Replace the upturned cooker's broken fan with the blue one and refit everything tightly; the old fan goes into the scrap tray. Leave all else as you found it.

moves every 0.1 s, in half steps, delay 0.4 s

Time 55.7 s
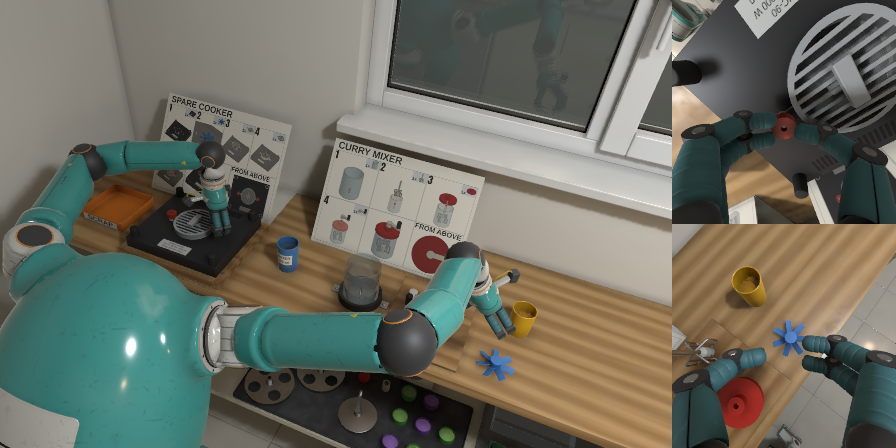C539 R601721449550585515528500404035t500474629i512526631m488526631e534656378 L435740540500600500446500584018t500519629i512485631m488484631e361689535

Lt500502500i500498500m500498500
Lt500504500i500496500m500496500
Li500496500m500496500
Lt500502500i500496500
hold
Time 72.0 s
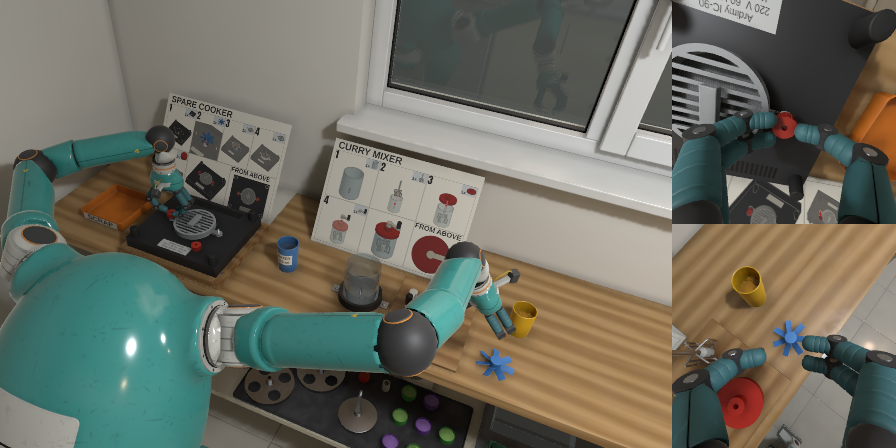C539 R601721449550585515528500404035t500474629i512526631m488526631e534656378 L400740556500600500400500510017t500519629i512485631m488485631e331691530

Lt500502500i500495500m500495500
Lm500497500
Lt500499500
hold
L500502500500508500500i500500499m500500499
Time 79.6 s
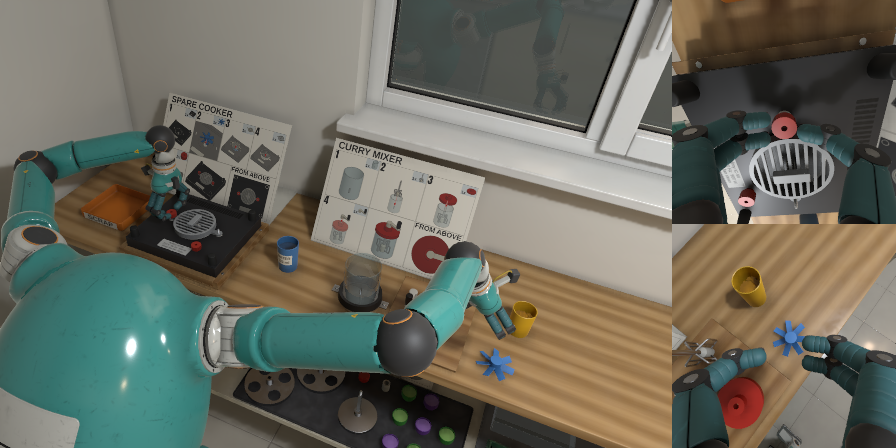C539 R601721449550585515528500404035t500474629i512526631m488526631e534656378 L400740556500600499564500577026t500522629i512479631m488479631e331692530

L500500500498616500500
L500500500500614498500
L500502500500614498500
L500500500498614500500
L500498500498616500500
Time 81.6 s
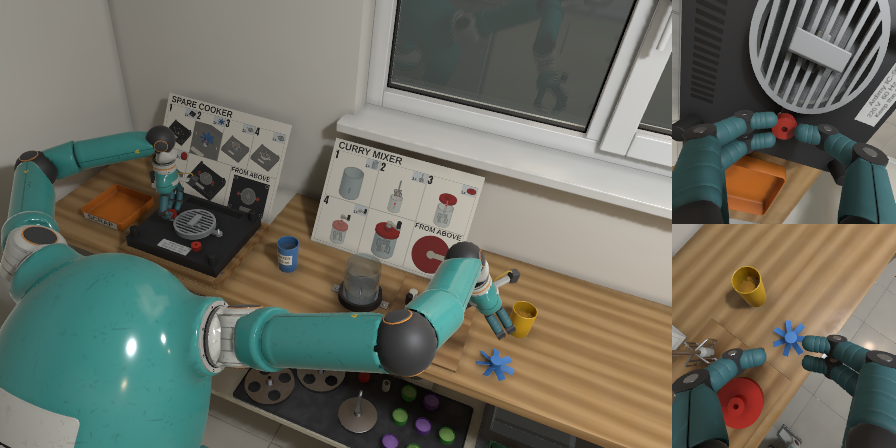C539 R601721449550585515528500404035t500474629i512526631m488526631e534656378 L400740556500600500492500400017t500519629i512486631m488484630e331692530

L498502498500384502500
L498502498502384502500
L498502498502384500500e500494500
L500502498502384500500
L500502498500384500500
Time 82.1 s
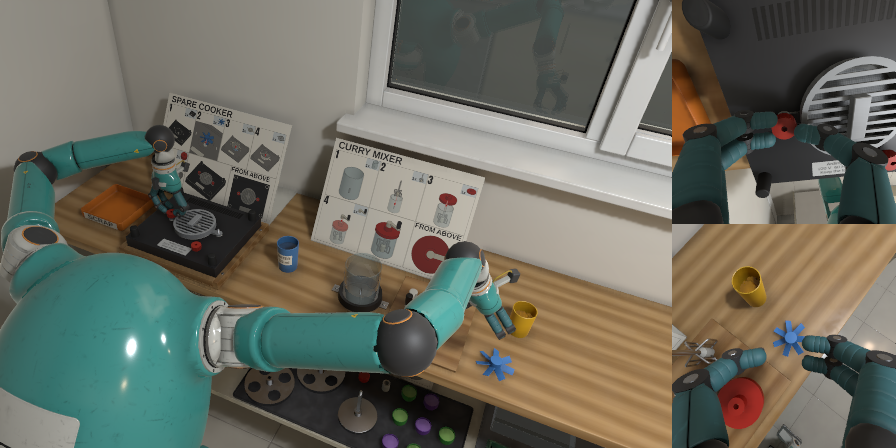C539 R601721449550585515528500404035t500474629i512526631m488526631e534656378 L400740556501600500582499443017t500519629i512485631m488484631e331693530

L500502498500386502500
L500502498500384502500
L500502498500384500500
L500502498502386500500
L500502498500386502500e502494500
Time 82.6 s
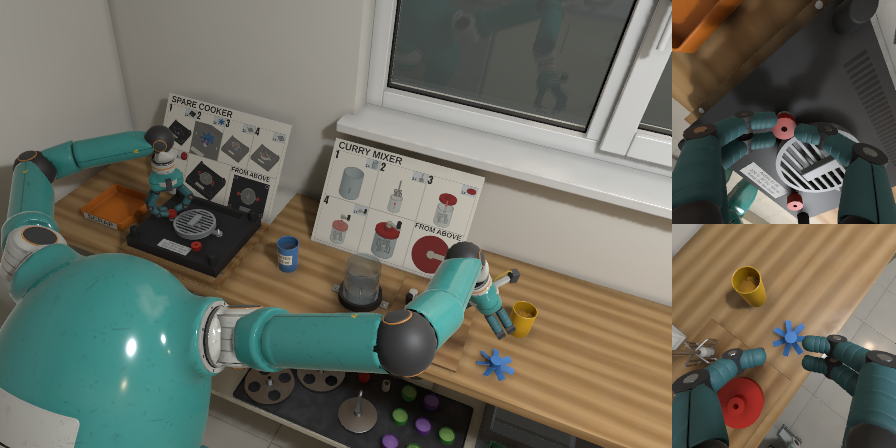C539 R601721449550585515528500404035t500474629i512526631m488526631e534656378 L400740556501600500584500554017t500519629i512486631m488484631e330692530

L502502500500386502500
L502502500500384500500
L500502500502386500500
L500502500500386500500
L500502500500386502500
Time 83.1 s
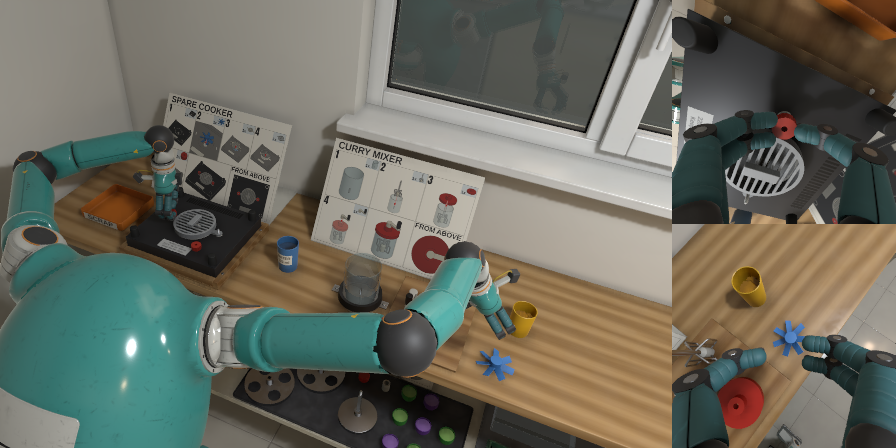C539 R601721449550585515528500404035t500474629i512526631m488526631e534656378 L400740556500600500494500600017t500519629i512486631m488484631e330692530

L500502502500384502500
L500502502500398500500t500492496i500507496m500508496
L500502502500442500500t500498499i500502499m500502499e500494500
L498502502500480500500t500501500i500499500m500499500
Lt500503500i500497500m500497500
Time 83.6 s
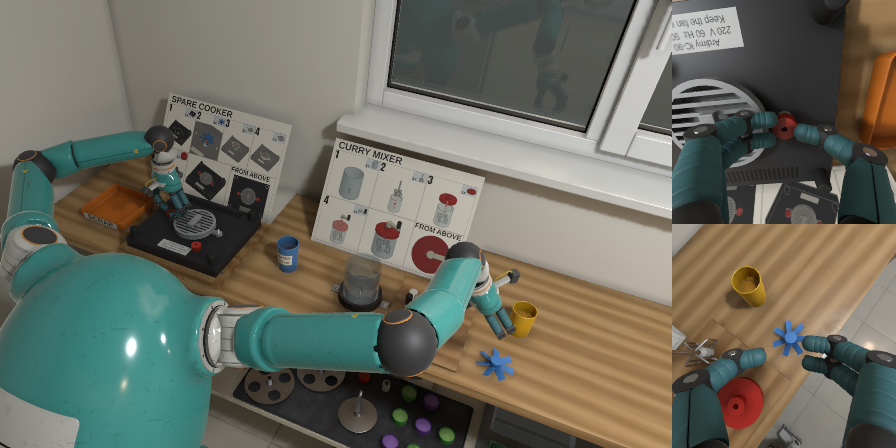C539 R601721449550585515528500404035t500474629i512526631m488526631e534656378 L400740555500600500410500544017t500519629i512486631m488484631e330692530

Lt500504500i500496500m500496500
Lt500504500i500496500m500496500
Lt500502500i500497500
Li500496500m500498500
Lt500499500i500498499
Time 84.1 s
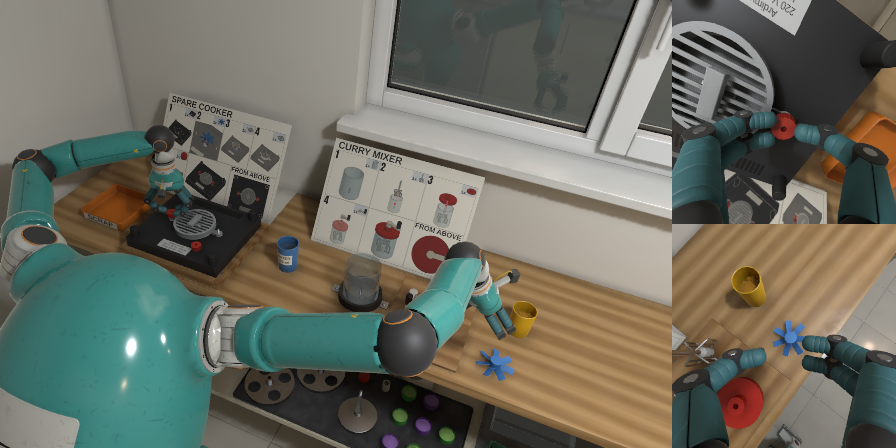C539 R601721449550585515528500404035t500474629i512526631m488526631e534656378 L400740556500600500400500497019t500520629i512484631m488483631e330691530

hold
L502500500500516500500
L502500498500560500500
L500500500500600500500
L500500500500618500500
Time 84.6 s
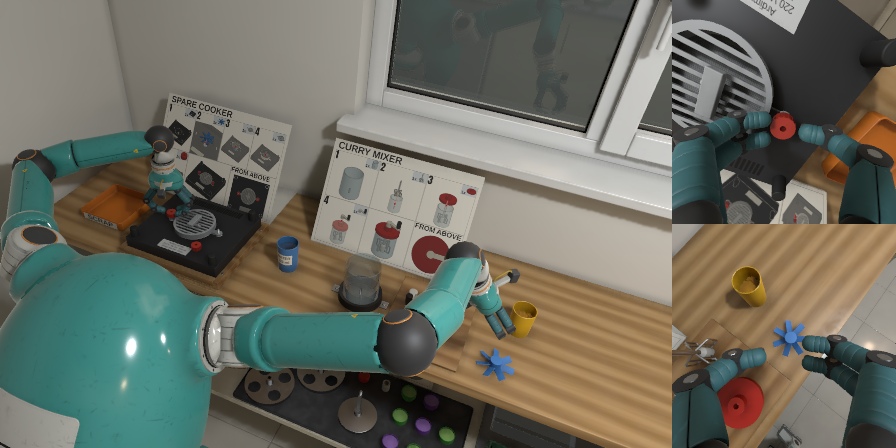C539 R601721449550585515528500404035t500474629i512526631m488526631e534656378 L400740556500600500400500498027t500523629i512479631m488479631e330691530

L500500500498620500500
L500500500498622500500
L500500500500622498500
L500500500500622498500e498496500
L500500500500620500500
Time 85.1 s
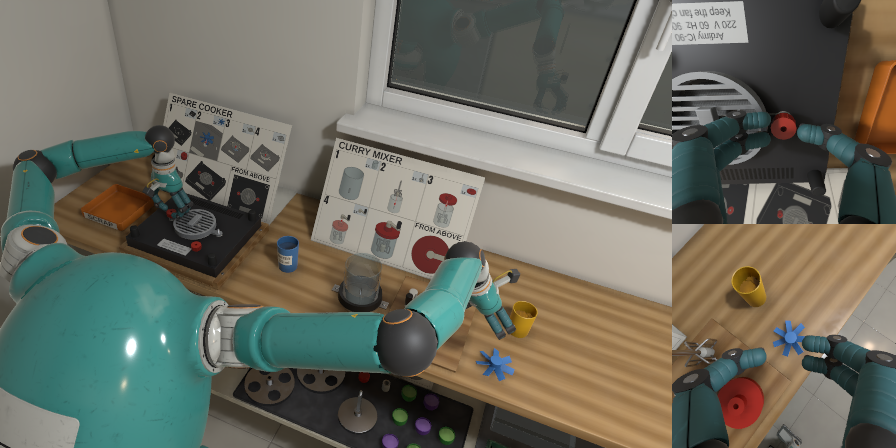C539 R601721449550585515528500404035t500474629i512526631m488526631e534656378 L400740556500600500417500556026t500522629i512479631m488479631e331692530

L500500500500620500500
L500500500498622500500
L500500500498622500500
L500500500498622498500
L500500500500622498500
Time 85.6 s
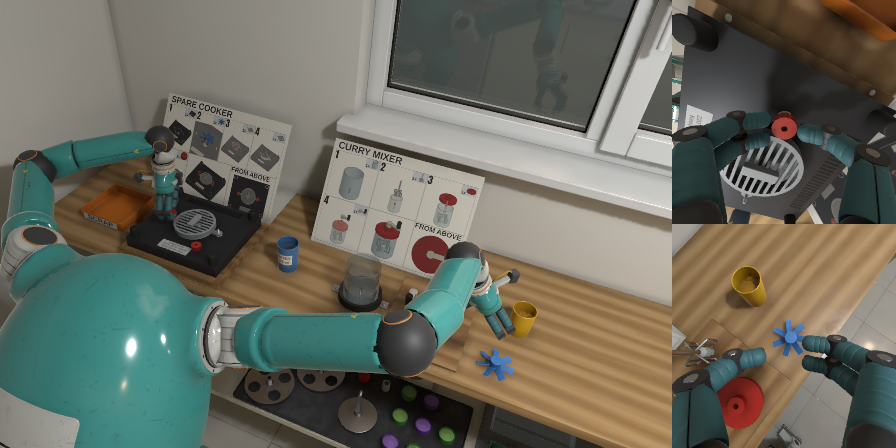C539 R601721449550585515528500404035t500474629i512526631m488526631e534656378 L400740556500600500514500599026t500522629i512479631m488479631e331692530

L500500500500622498500e500494500
L500500500500622500500
L500500500500622500500
L500500500498620500500
L500500500498620500500t500495501i500505500m500505500
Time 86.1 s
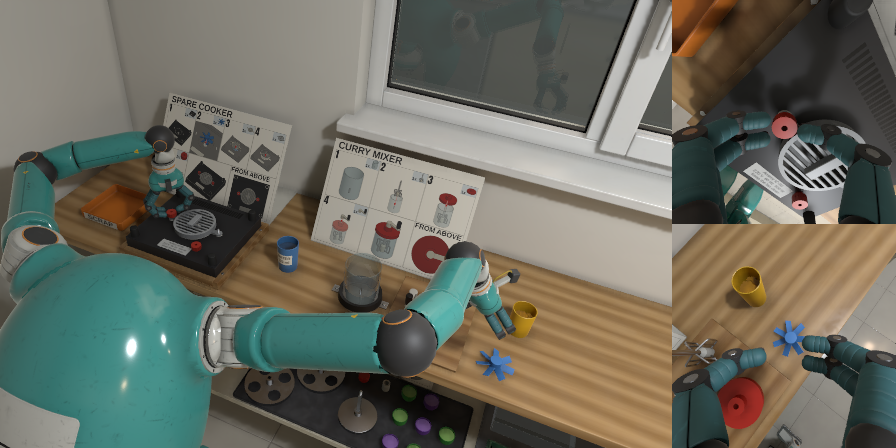C539 R601721449550585515528500404035t500474629i512526631m488526631e534656378 L400740556500600500595500530026t500522629i512479631m488479631e330693530

L500500500498622498500
L500500500500606498500i500505500m500505500
L500500502500560500500t500502500i500505500m500505500
L498500502500520500500t500501499i500501499m500501499
Lt500496497i500504498m500504498
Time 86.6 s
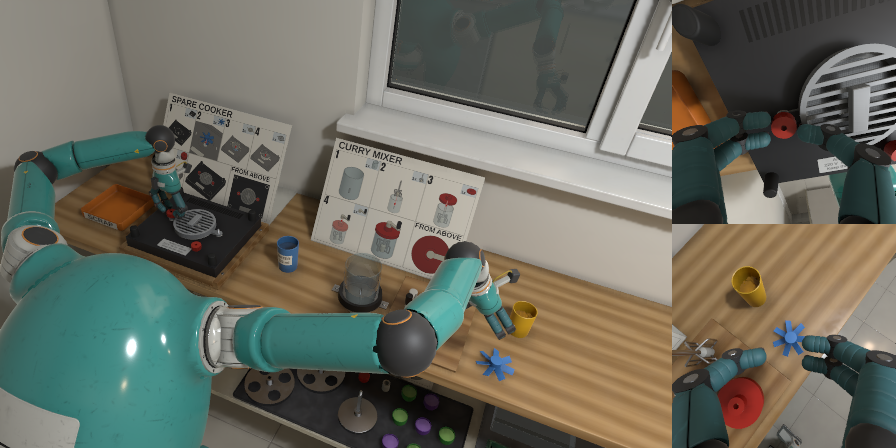C539 R601721449550585515528500404035t500474629i512526631m488526631e534656378 L400740556500600500576500435026t500522629i512479631m488479631e331693530

L500502498500500500500t500490494i500507496m500507496
L500500498500484500500t500491496i500506497
L500500500500440500500t500490495i500508496m500508496e502492500
L500500500500400500500t500489495i500509496m500509496
L500500500502382502500t500488494i500510495m500510495
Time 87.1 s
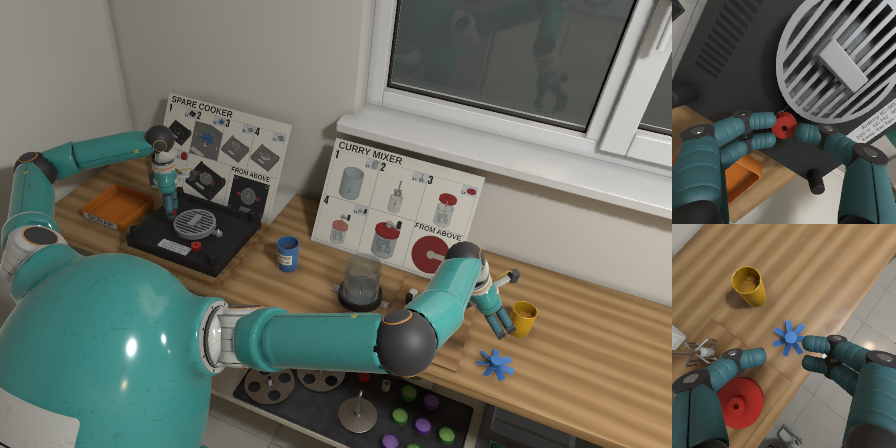C539 R601721449550585515528500404035t500474629i512526631m488526631e534656378 L400740556500600500525500403018t500519629i512484631m488485631e330693530

L500502500502378502500i500511494m500511494
L500502500500378500500
L498502500500378500500
L498502500500380502500
L498502500502380502500
